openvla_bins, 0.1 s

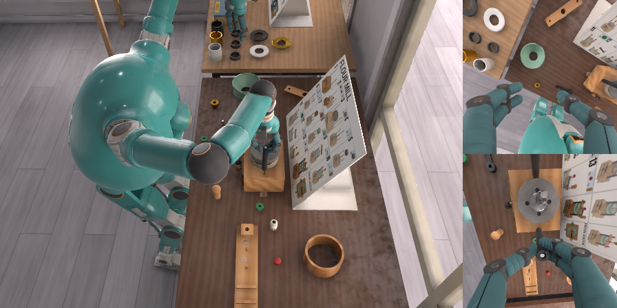R 105 -17 1270, 9 64 77, 100 -3 -9, 4, tips 0 -11 144, 12 7 144, -12 13 146. L 23 -443 1461, 4 62 78, 40 71 -58, 54, tips 0 36 145, 12 -35 146, -12 -35 147. Base. Camera 1221, -3 -62 -79

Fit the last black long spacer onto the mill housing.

128 132 134 128 128 128 0 128 129 127 128 128 128 128 127 127 128 128 128 128 128 128 110 128 128 128 128 128 128 128 128 128 128 128 128
